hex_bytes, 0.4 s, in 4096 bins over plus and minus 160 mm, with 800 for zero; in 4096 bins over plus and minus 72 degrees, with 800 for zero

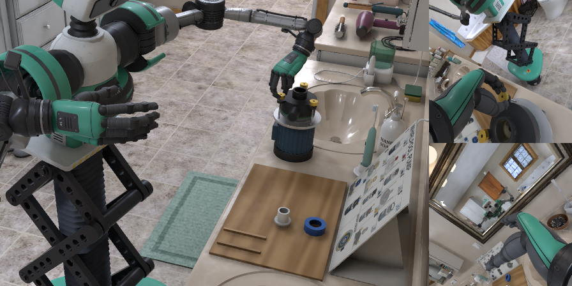R -128 492 963, 74 4 67, 67 -6 -74, 96, tips 15 -12 123, 21 106 124, 4 106 125, -13 107 122, -28 104 102. L 238 845 1736, 0 100 0, 77 0 63, 20, tips 16 -27 125, 24 -61 126, 6 -64 125, -10 -43 56, -22 -42 51. Base. Camera 1077, 2 51 86, 100 -4 0

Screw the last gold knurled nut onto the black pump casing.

8008008008008008000008008008008008008008008008008008008008008008007FD7F580A7FD7FF397A858028278058007637FF80079880780282382F80781382D800800800
